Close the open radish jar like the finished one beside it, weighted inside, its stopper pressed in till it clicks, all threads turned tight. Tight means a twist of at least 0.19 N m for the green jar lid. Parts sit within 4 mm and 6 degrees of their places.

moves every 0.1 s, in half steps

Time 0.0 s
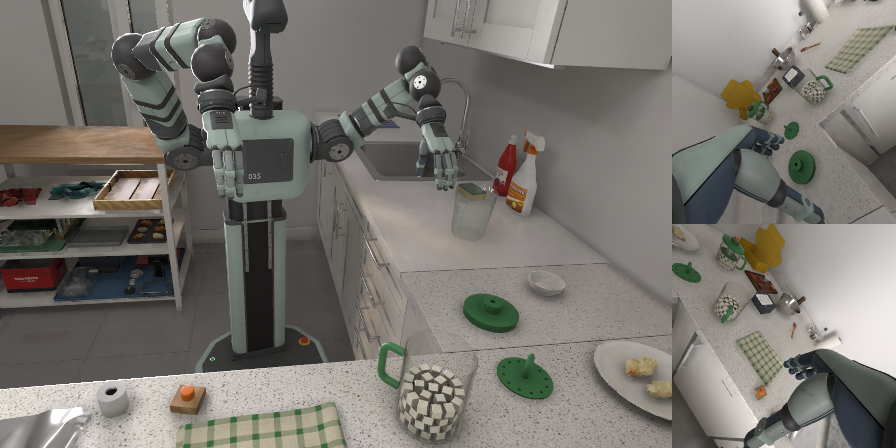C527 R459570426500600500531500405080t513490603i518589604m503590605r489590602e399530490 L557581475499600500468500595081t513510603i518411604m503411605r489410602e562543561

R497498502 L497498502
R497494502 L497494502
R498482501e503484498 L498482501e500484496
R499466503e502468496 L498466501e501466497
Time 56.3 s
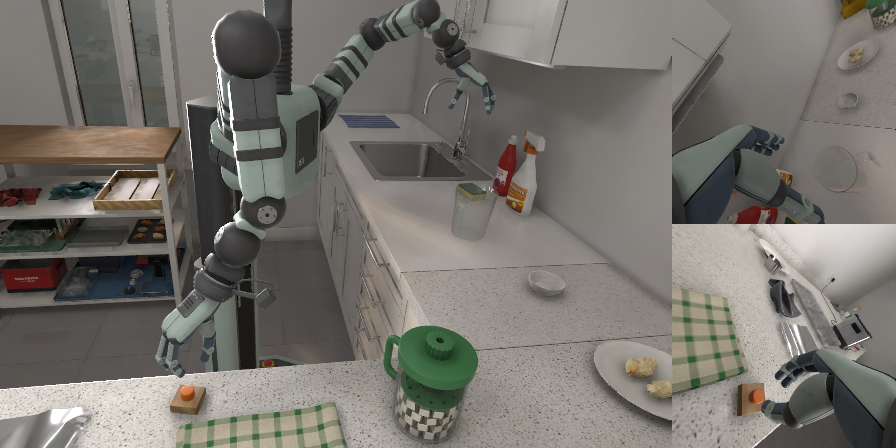C527 R450629379501600500423501436028t513520604i520561605m505561605r492534555e470514408 L595556545500600500405500532081t513510603i518411604m503411605r489410602e530518602

hold
Rm500503501
R498498501500498500500
hold
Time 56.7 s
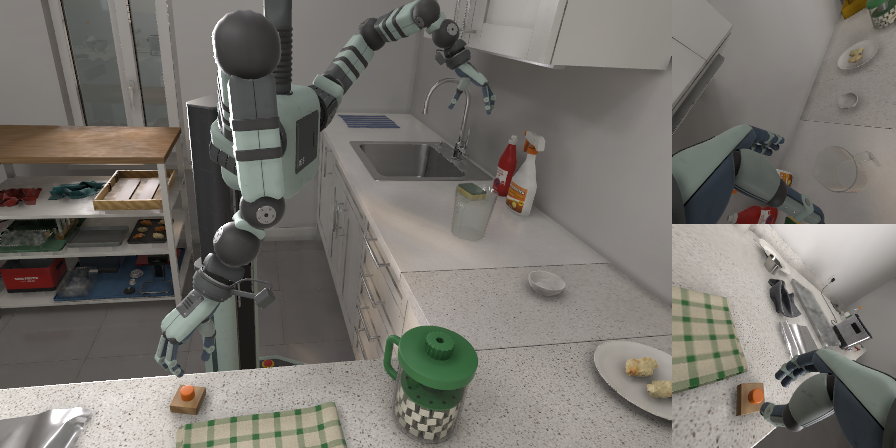C527 R450629379501600500423501436032t513517604i520561605m505562605r492534556e470514408 L595556545500600499405500532081t513510603i518411604m503411605r489410602e530519602

R498500501
hold
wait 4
R499500498
hold
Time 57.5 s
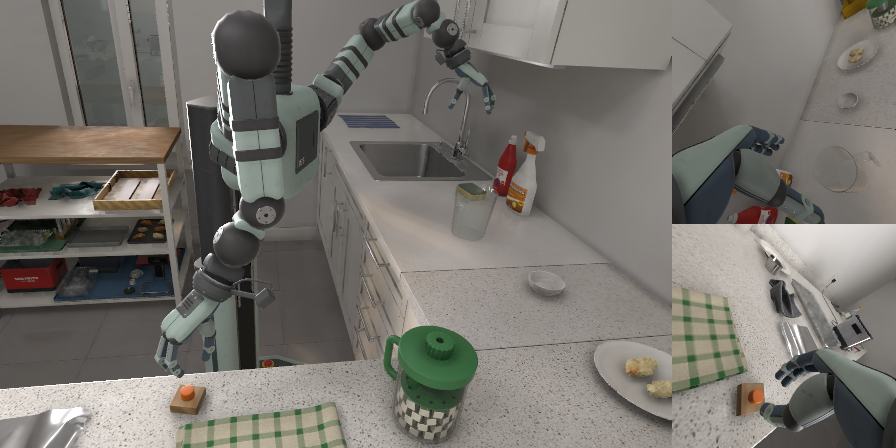C527 R450629379500600500424501435032t513517604i520562605m505562605r492534556e470515408 L595556545500600500405500532081t513510603i518411604m503411605r489410602e530519602

hold
hold
R488516500
R480534498
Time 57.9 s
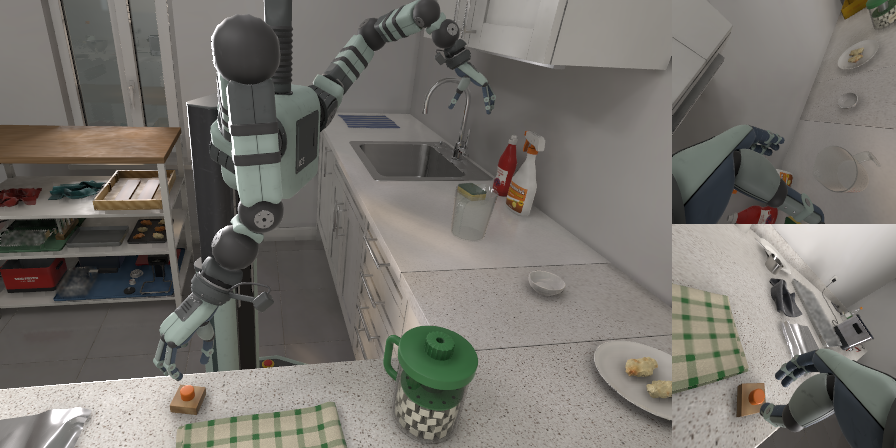C527 R448632379500600500424501435032t513517604i520562605m505562605r492534556e470516406 L595556546500600499405500532081t513510603i518411604m503411605r489410602e530518602

R483548499
R490552499t500501501m500498500
R497546499t500505501i500496501m500495500
R498534501t500505500m500495500
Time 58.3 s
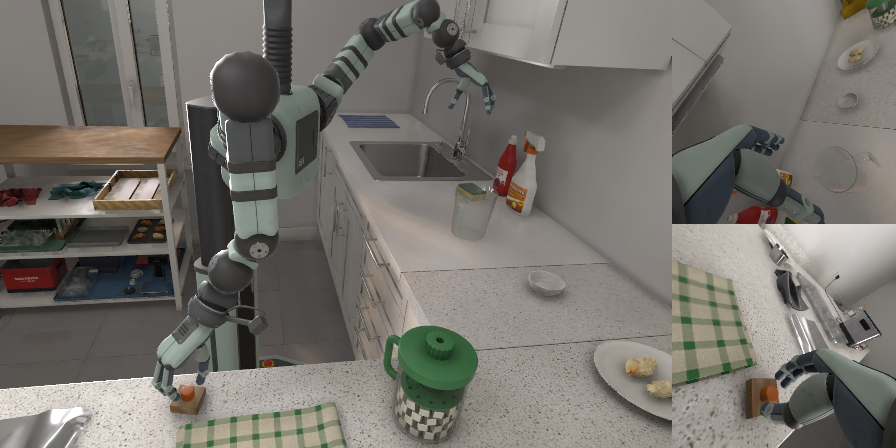C527 R447641378500600501424501435030t513518605i520561605m505560605r492534556e471526399 L595556545500600500405500532081t513510603i518411604m503411605r489410602e530519602

R499516503t500506500i500496500m500495500
R498504504t500506500i500494500m500495500
Ri500494500m500495500
Rt500505500i500494500m500495500
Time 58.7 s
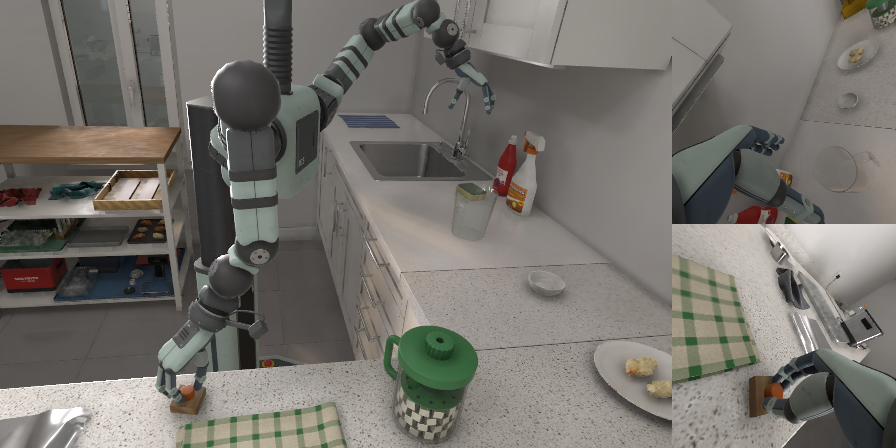C527 R447643379500600500424500435017t513524605i520554606m505554606r492534556e471528397 L595556545500600500405500532081t513510603i518411604m503411605r489410602e530519602

Rt499500500i500495500m500500499
Rt500506498i500497499m500498499r500500499
Rt501511496i499496498m500496498r500500497
Rt501513496m500495498
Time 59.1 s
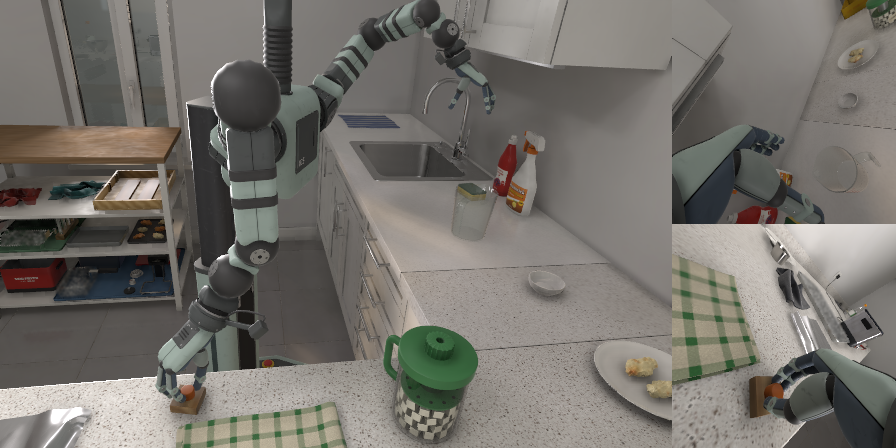C527 R447643378500600500424501435016t513525605i520553606m505554605r492534555e471528397 L595556545500600500405500532081t513510603i518411604m503411605r489410602e530519602

R498496501t501509498
R498480501r500500498
R500460500r500500498
R510448501500492500500r500500498
